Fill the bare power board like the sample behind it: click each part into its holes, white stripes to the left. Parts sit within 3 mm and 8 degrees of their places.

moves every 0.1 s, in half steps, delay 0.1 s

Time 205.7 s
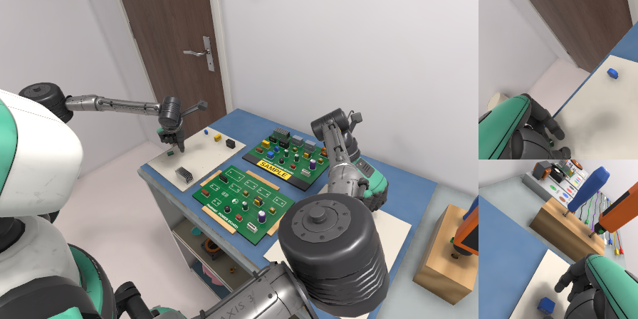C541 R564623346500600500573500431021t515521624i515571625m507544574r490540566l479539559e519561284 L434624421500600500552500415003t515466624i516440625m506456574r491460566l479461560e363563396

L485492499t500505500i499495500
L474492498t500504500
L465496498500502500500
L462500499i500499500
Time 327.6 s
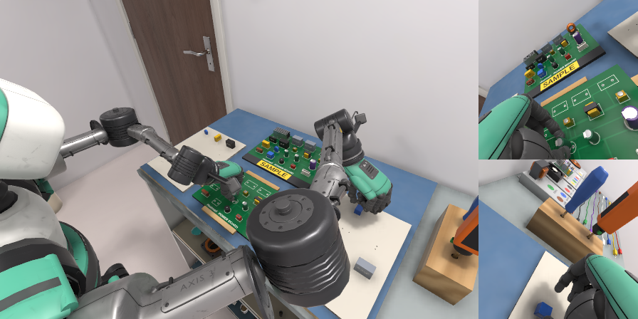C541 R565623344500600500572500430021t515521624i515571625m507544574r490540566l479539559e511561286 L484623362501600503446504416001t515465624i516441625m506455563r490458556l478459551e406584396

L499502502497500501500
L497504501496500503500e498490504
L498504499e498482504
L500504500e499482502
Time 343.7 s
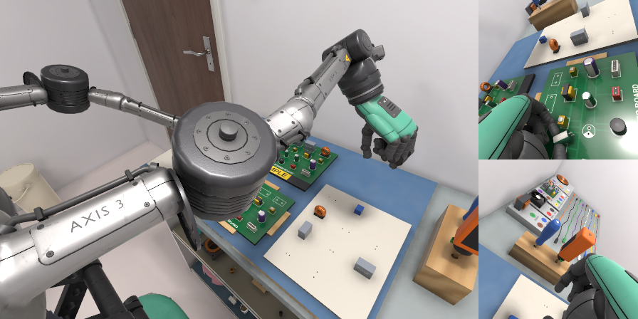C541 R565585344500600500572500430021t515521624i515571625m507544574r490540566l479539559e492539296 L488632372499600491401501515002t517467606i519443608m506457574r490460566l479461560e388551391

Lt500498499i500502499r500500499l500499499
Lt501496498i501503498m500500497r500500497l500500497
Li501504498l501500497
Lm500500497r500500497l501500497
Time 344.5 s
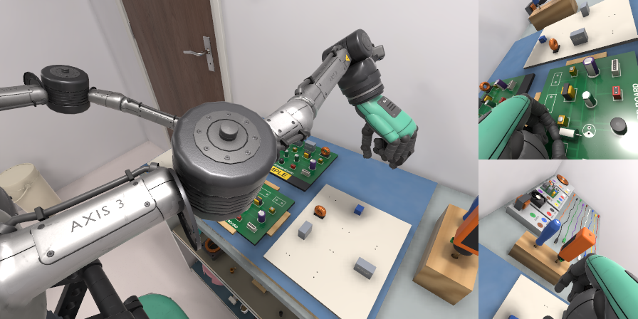C541 R565585344500600500572500430021t515521624i515571625m507544574r490540566l479539559e492539296 L488633372499600491401501515000t518462606i519448607m507457573r490460565l479461558e388551390

Lt500496501
Lt500499500
Lt500498499i500503499m500500499r500500499l500500499
Lt500497498i500504498m500500497r500500497l500500497
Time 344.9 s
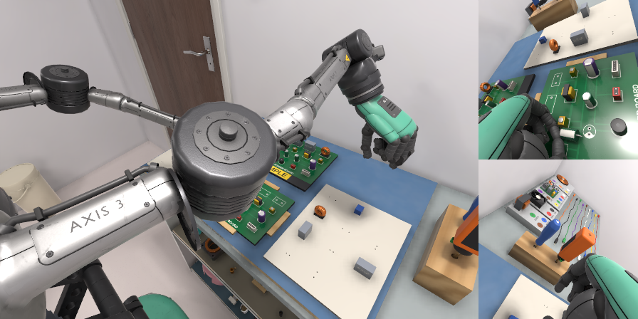C541 R565585344500600500572500430021t515521624i515571625m507544574r490540566l479539559e492539296 L488632372499600491401501515000t518460606i519448608m507456574r490460566l479461560e388551391

hold
Lm500500497r500500497
Lm500500497r500500497l501499497
Lt501497499i501503499m500500497
L500498500t500498499i500502499
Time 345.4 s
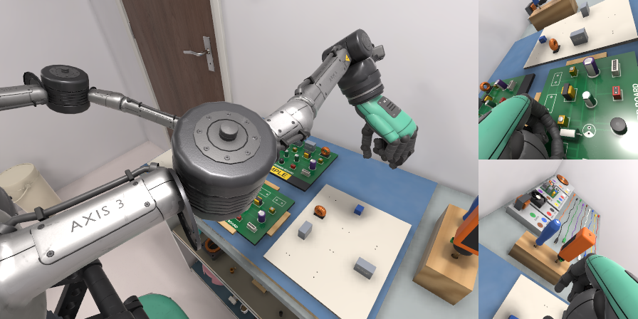C541 R565585344500600500572500430021t515521624i515571625m507544574r490540566l479539559e492539296 L488633372499600491401501515000t517459605i520450606m507456570r490460562l479461556e387551391

L499494502t500503501i499495501m500501501r500500501l500500501
L500488504t500510501i498487501m500501504r500500504l500501504
L502480505t500513502i498484501m500500502r500500505l500501505
L500476504t500511502m499500502
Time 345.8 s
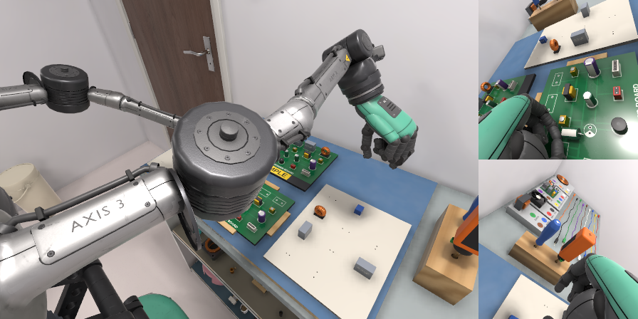C541 R565585344500600500572500430021t515521624i515571625m507544574r490540566l479539559e492539296 L488631373499600491401501515000t517464606i518443607m507457571r491460564l479461557e387551391

L500476500500504500500t500506500m499500502
L500480496498514499500m500500503l500500501
L498484490497528501500
L497492487496540503500
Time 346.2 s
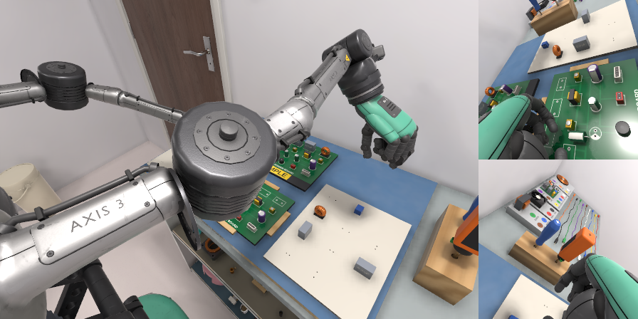C541 R565585344500600500572500430021t515521624i515571625m507544574r490540566l479539559e492539296 L488627373499600491402501522012t517472606i517434608m506457574r490460566l479461560e386551391

L499494484496548503500
L499498484496550503500
L499500484497548501500e534514472
L498502486499544502500
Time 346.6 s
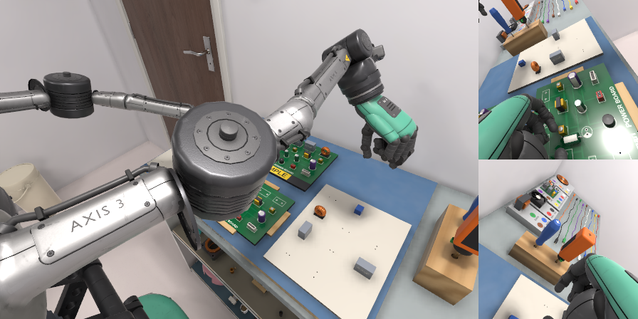C541 R565585344500600500572500430021t515521624i515571625m507544574r490540566l479539559e492539296 L487626370494599489415500552012t517472606i517434608m507457574r490460566l479461560e392556387

L498502490499532502500
L499502493499520502500
hold
L500500500
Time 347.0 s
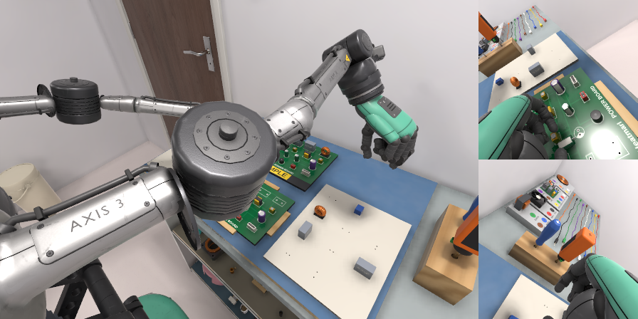C541 R565585344500600500572500430021t515521624i515571625m507544574r490540566l479539559e492539297 L487627367491599490427500569012t517472606i517434608m507457574r490460566l479461560e396557383

hold
hold
L497508496
L496516496
L497520496
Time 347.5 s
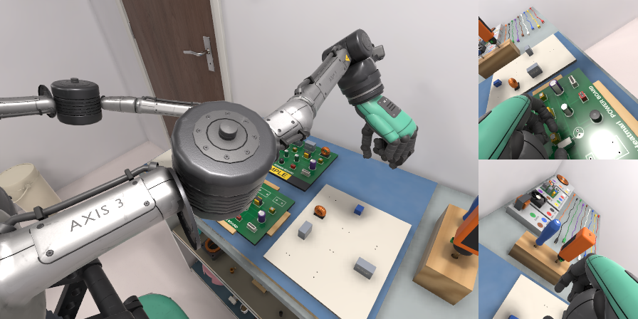C541 R565585344500600500572500430021t515521624i515571625m507544574r490540566l479539559e492539297 L486628367491599490427500569012t517472606i517434608m507457574r490460566l479461560e396557382

L498518499
L500516500
L500514500
L501510498
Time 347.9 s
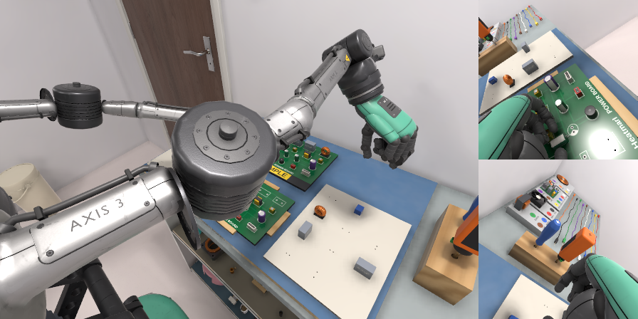C541 R565585344500600500572500430021t515521624i515571625m507544574r490540566l479539559e492539297 L486632367491599490427500569012t517472606i517434608m507457574r490460566l479461560e397559381

L500508500
hold
hold
Lm499500501
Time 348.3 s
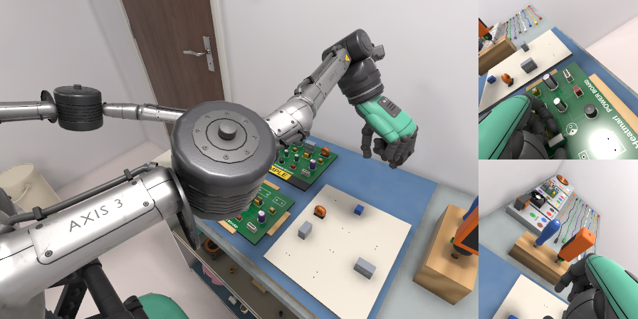C541 R565585344500600500572500430021t515521624i515571625m507544574r490540566l479539559e492539297 L486632367491599490427501569012t517472606i517434608m506457574r490460566l479461560e397560381

hold
Lt500497500i500503500
Lt500495500i500505500
hold
Li500505500
Li501505500
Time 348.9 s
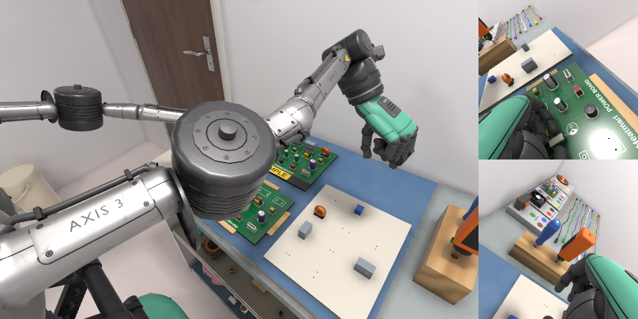C541 R565585344500600500572500430021t515521624i515571625m507544574r490540566l479539559e492539297 L486632367491599490427501569006t517468606i518438608m506457574r490460566l479461560e397560381

Lt500499500i501505500
Lt500498500i501505500
Lt500501500i500501499
Lt501497498i501504497m501500498r500500498l500500498
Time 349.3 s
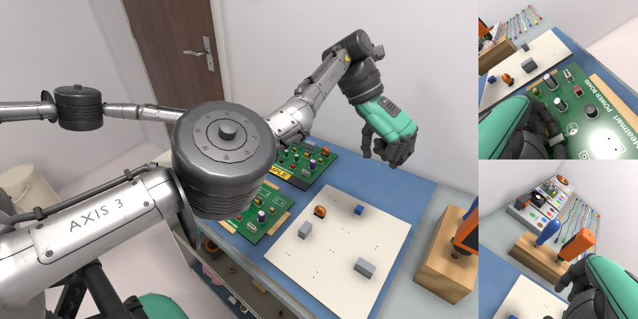C541 R565585344500600500572500430021t515521624i515571625m507544574r490540566l479539559e492539297 L486633367491599490427501569002t517467606i519443608m506457574r491460566l479461560e397560381

Lt501496498i501504498m501500497r500500497l500500497
Li500504499
Lm500500497r500500497l501500497
Lm500500497r499500497
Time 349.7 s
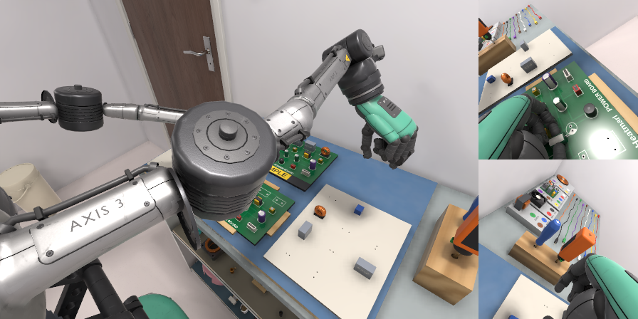C541 R565585344500600500572500430021t515521624i515571625m507544574r490540566l479539559e492539296 L486633367491599490427500569000t518465605i519445607m507457571r491460563l479461557e397560380

Lt500497499i501503499m500500497l501500498
Lt500498500i500502500m500500497r500500497l500499498
Lt500499500r500499498
Lt500498500
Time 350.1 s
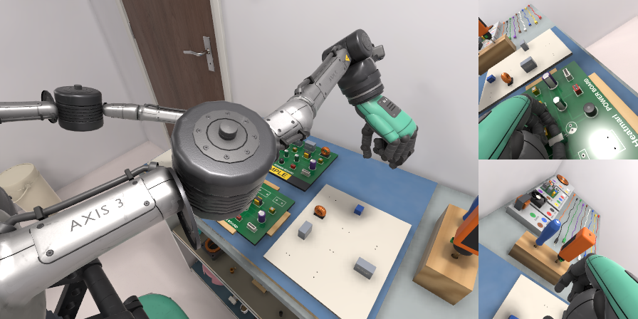C541 R565585344500600500572500430021t515521624i515571625m507544574r490540566l479539559e492539297 L486633367491599490427500569000t518465606i519446607m507457568r490460560l480461555e397560380

Lr500499500l500499500
Lm500500501
Li500502499r500500501
hold
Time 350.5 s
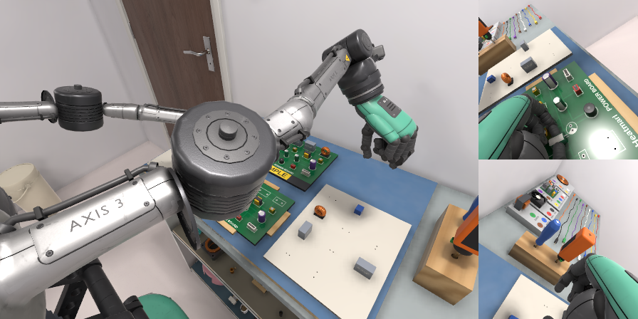C541 R565585344500600500572500430021t515521624i515571625m507544574r490540566l479539559e492539297 L486633367491599490427500569000t518464606i519446608m507457567r490459560l479460554e397560380

Lt500497499
Li500503499
Lm500499499r500499499
L500498500t500497499m500499498l500500499
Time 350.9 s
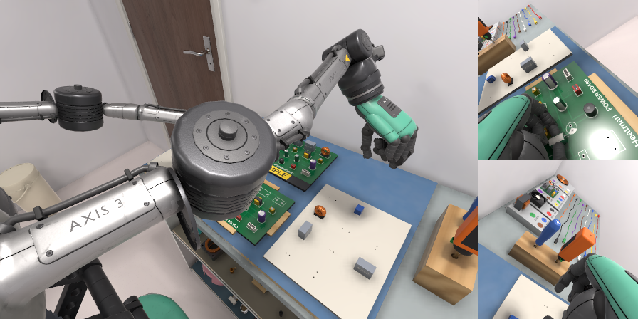C541 R565585344500600500572500430021t515521624i515571625m507544574r490540566l479539559e492539297 L486633367491599490427500569000t518464606i519446608m507457568r490459560l479459554e397560380

L499492502r500499498
L499488502t501496498i501504498m500500498
L500484500t501497499i501503498m500500499
L498486499m500500501
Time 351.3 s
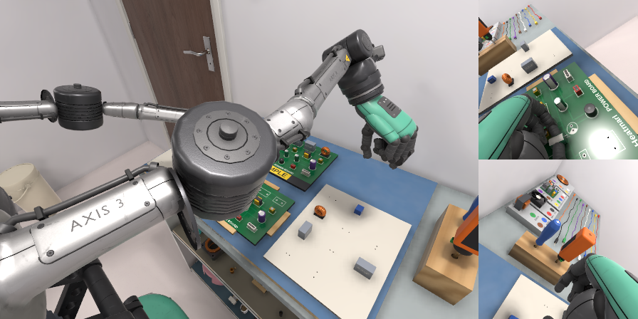C541 R565585344500600500572500430021t515521624i515571625m507544574r490540566l479539559e492539296 L486631367491599490427500569000t517464606i519446608m507456565r490458558l479459553e396559381

L498488499r500500501
L500494500t500497499l500500501
Li500504498r500501501
Lm500501501r500501501
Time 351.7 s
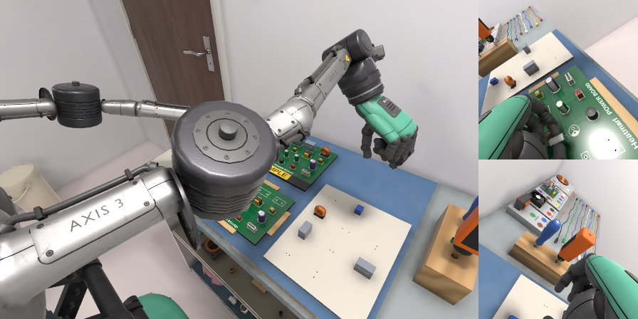C541 R565585344500600500572500430021t515521624i515571625m507544574r490540566l479539559e492539296 L486629367491599490427500569001t517466607i519444609m507456567r490458559l479459554e396558382

hold
L500498500
L498492499
L497482501
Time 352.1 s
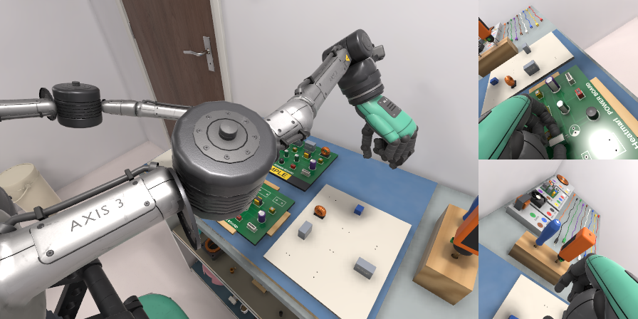C541 R565585344500600500572500430021t515521624i515571625m507544574r490540566l479539559e492539296 L486629367491599490427500569002t517467607i518443609m507457568r490459560l479460554e396558382

L492474503500496500500
L487470509501490498500e470478532
L475474514508480493500
L465478521516472486500
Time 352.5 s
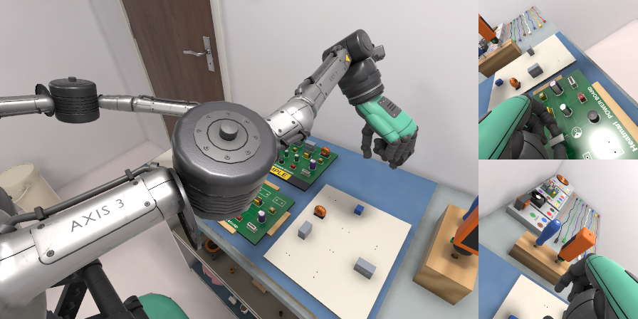C541 R565585344500600500572500430021t515521624i515571625m507544574r490540566l479539559e492539296 L484624369492599491424500565002t517467607i518443609m507457568r490459560l479460554e389554389

L451482527523468480500
L442486531529466479500
L439490528530468479500
L444492523531472482500t501494497i501506497e439452523
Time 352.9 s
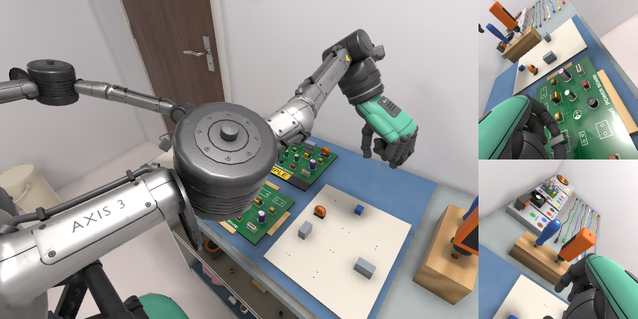C541 R565585344500600500572500430021t515521624i515571625m507544574r490540566l479539559e492539296 L475621376506599509411501546002t517467607i518443609m507457568r490459560l479460554e372544399

L444494523534472486500t501493497m500499499
L444494528537470485500i501507497r500499499l500500499
L443496534539474484500m500499498r500499498
L444494537541482485500i501507496l500499498
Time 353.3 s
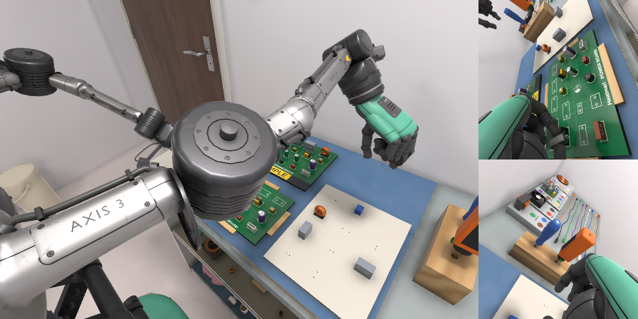C541 R565585344500600500572500430021t515521624i515571625m507544574r490540566l479539559e492539296 L463619382513593535404503527002t517467607i518443609m507456567r490458559l479460554e358545401

R500498500 L444494537542492488500m500500498
L443494534542500488500e444512496
L441496533542504488500
L441496533542504488500
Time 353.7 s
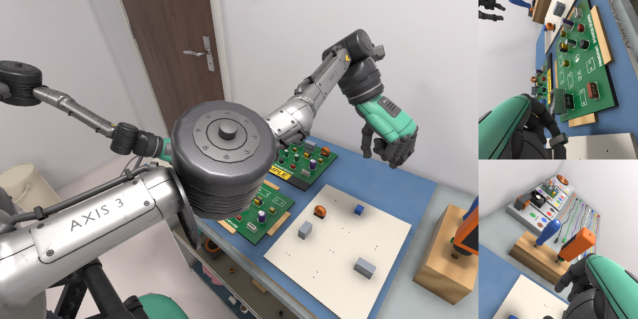C541 R565585344500600500572500430021t515521624i515571625m507544574r490540566l479539559e492539297 L452617391519577561403506523002t517467607i518443609m507456565r490458558l478459552e345549400

L444496532541506489500
L447494529539508488500
L454494524535512488500i501506497r499500499
L463496520531516487500
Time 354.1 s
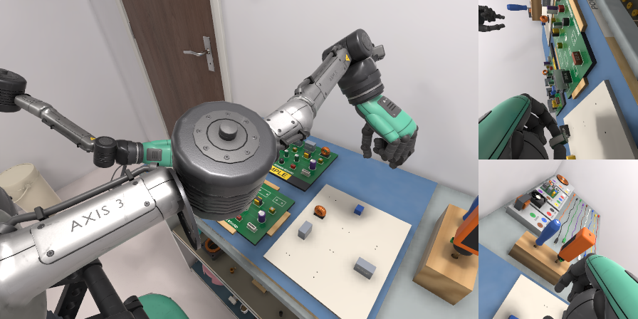C541 R565585344500600500572500430021t515521624i515571625m507544574r490540566l479539559e492539297 L440615398528555579405507529002t517467607i518443609m507456565r490458558l478459552e333551397

L468496515529520488500t501494497i501505497m500500501r499500500
L466496514529520488500r500500501l500501501e458492486
L472496511529520488500t501495498m500500502r500500502
L481494506528520485500l501501502
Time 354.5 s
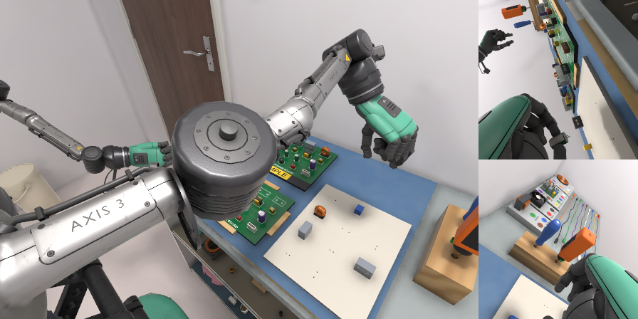C541 R565585344500600500572500430021t515521624i515571625m507544574r490540566l479539559e492539297 L434613401543534583410507543002t517467607i518443609m507456565r490458558l478459553e324550394

L486496502523520485500m500500502
L488496501520516487500r500501501
L494498499513510493500
hold
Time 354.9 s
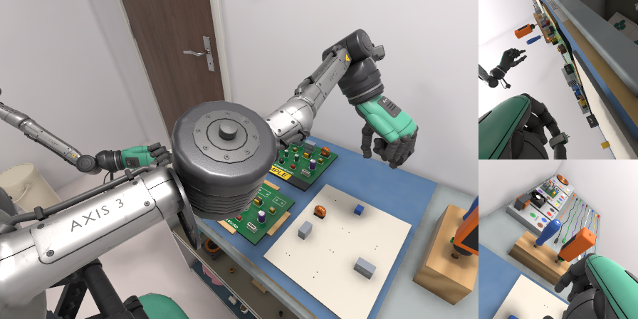C541 R565585344500600500572500430021t515521624i515571625m507544574r490540566l479539559e492539297 L432612401556517581417508555002t517467607i518443609m507456567r490459560l479460554e321550393

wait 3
L500498500
hold
L501498503
hold
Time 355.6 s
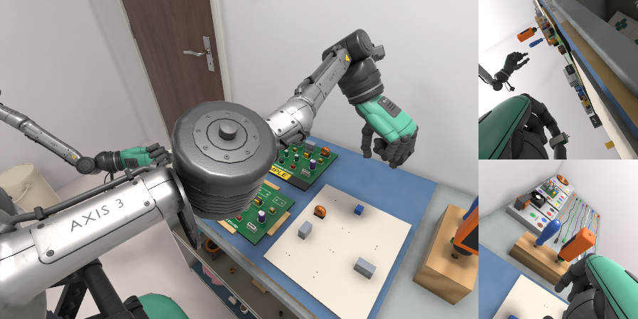C541 R565585344500600500572500430021t515521624i515571625m507544574r490540566l479539559e492539297 L432612402557516581418507556002t517467607i518443609m507456567r490459560l479460554e321550393

L500498500
hold
L500504500
L501518503503500499500
L501532503504500500500
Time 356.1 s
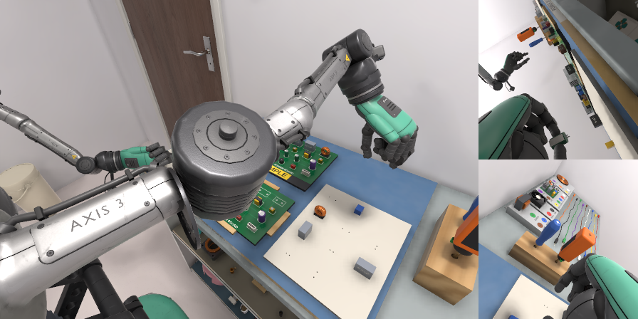C541 R565585344500600500572500430021t515521624i515571625m507544574r490540566l479539559e492539297 L432612402557516581418507556002t517467607i518443609m507456567r490459560l479460554e322551393

L503540504504502500500
L503542504504502500500
L501538503
L500530500503500499500
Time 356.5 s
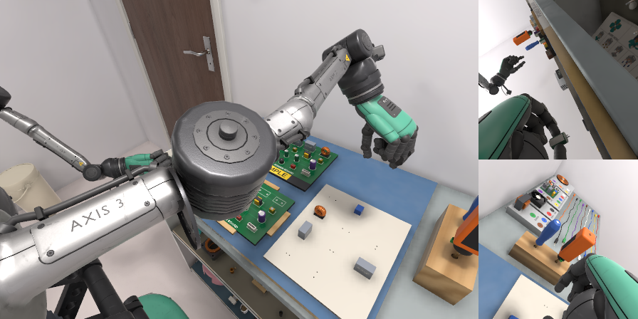C541 R565585344500600500572500430021t515521624i515571625m507544574r490540566l479539559e492539297 L432621403557513581418506557002t517467607i518443609m507456567r490459560l479460554e326555394

L500522500
L500514500502502501500
hold
hold
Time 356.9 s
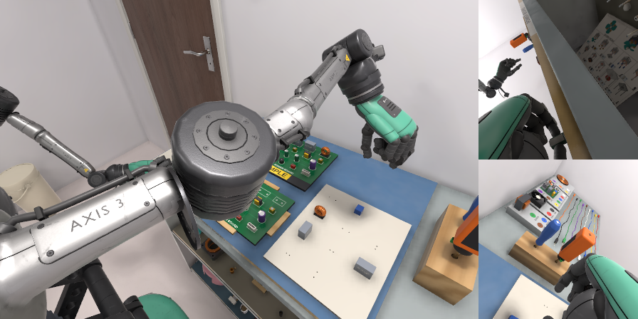C541 R565585344500600500572500430021t515521624i515571625m507544574r490540566l479539559e492539297 L432625403558512581419505558002t517467607i518443609m507456567r490459560l479460554e328557393

hold
L500502500e507498504
L498506499
L500508500
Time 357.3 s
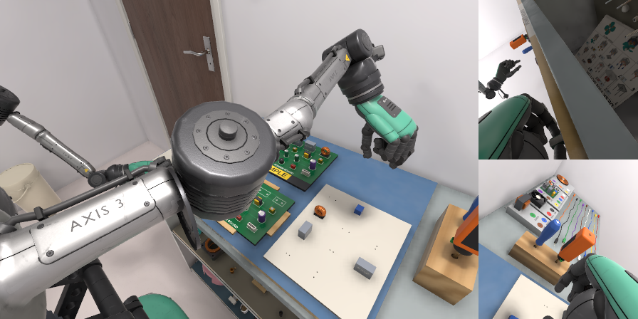C541 R565585344500600500572500430021t515521624i515571625m507544574r490540566l479539559e492539297 L432625403558512581419505558002t517467607i518443609m507456567r490459560l479460554e329557394

L500506500
L500504500
hold
hold
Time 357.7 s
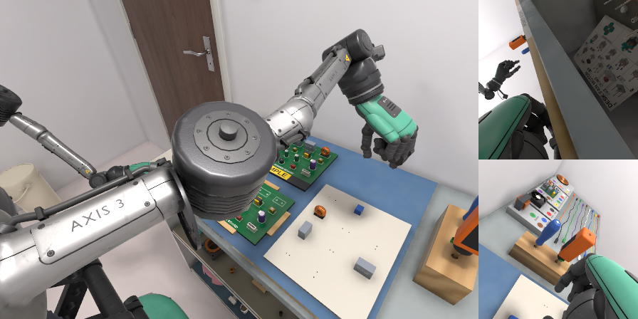C541 R565585344500600500572500430021t515521624i515571625m507544574r490540566l479539559e492539297 L432627403558512581419505558002t517467607i518443609m507456567r490459560l479460554e329558394

hold
L500500500
L500502500
hold
L500502500
hold
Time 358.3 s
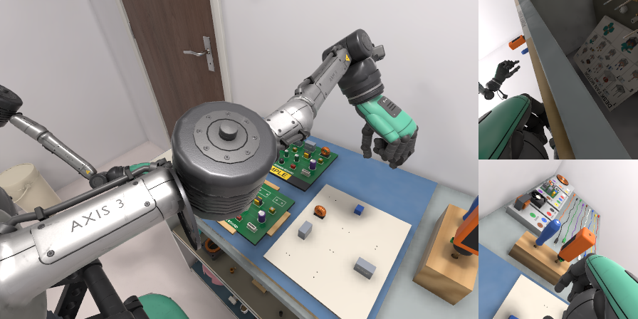C541 R565585344500600500572500430021t515521624i515571625m507544574r490540566l479539559e492539297 L432627403558512581419505558001t517466607i518444608m507456567r490459560l479460554e329558394

Li501504498
hold
hold
Lt500499500i500501500
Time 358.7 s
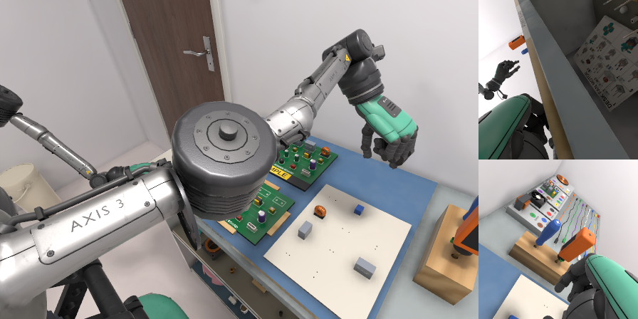C541 R565585344500600500572500430021t515521624i515571625m507544574r490540566l479539559e492539297 L432627403558512581419505558000t518464606i519446607m507456568r490459560l479460554e329558394

Lt500501500i500499500
Lt500502500i499496500m500500501r500500501l500500501
Lt500503500i499496500
Lt500503500i499496500
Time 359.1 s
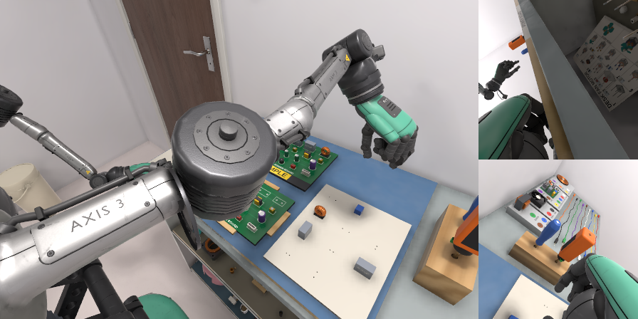C541 R565585344500600500572500430021t515521624i515571625m507544574r490540566l479539559e492539297 L432627403558512581419505558002t518466606i518443608m507456568r490459561l479460555e329558394

Lt500506500i499494500m500500502r500500502l500501501
Lt499510501i499489500m500501504r500501503l500501503
Lt499508501m499501504r500501504
Lt499504500m499501503r500500502
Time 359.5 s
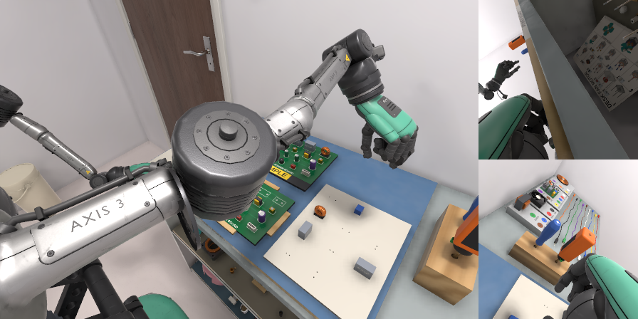C541 R565585344500600500572500430021t515521624i515571625m507544574r490540566l479539559e492539297 L432627403558512581419505558016t517476607i517432608m507456572r490460564l479461558e329558394

Lt500500499m500500502r500500502l500500502
hold
Lm500500501
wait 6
L497488496
L496476494
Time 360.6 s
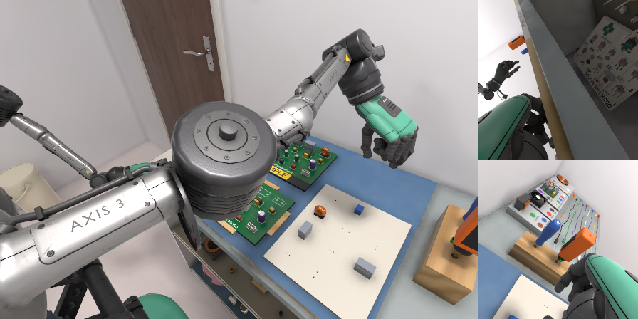C541 R565585344500600500572500430021t515521624i515571625m507544574r490540566l479539559e492539297 L432626402558512581419505558017t517476606i517430608m506457574r490460566l478461559e329558394

L496464496
L496460496
L496462496
L497468496497498501500
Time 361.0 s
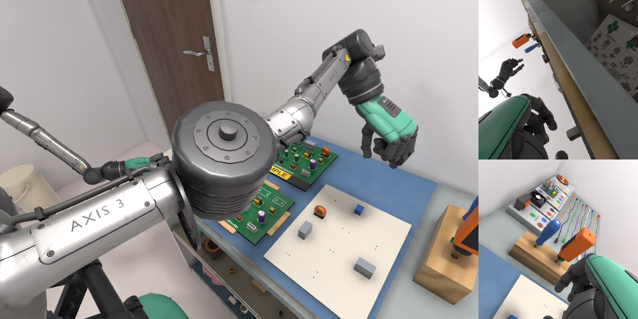C541 R565585344500600500572500430021t515521624i515571625m507544574r490540566l479539559e492539297 L431619401558512581419505558017t517476606i517430608m506457574r490460566l478461559e324554393

L504476502484494510500
L508482506470492521500
L510482507457490528500
L510480507452488529500e493460505
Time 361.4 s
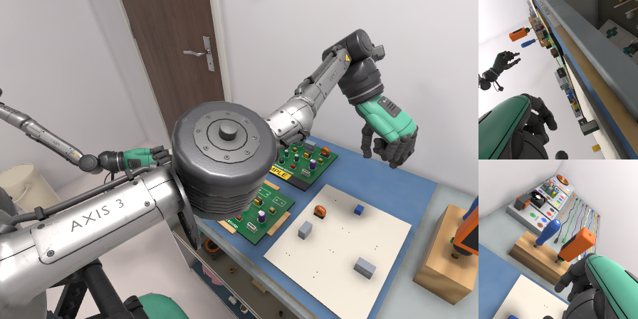C541 R565585344500600500572500430021t515521624i515571625m507544574r490540566l479539559e492539297 L432616403551534579415505552017t517476606i517430608m506457574r490460566l478461559e320549393

L510482507450486529500e505454512
L510484507451486527500e515454514
L507484508449484526500
L507486508445474524500
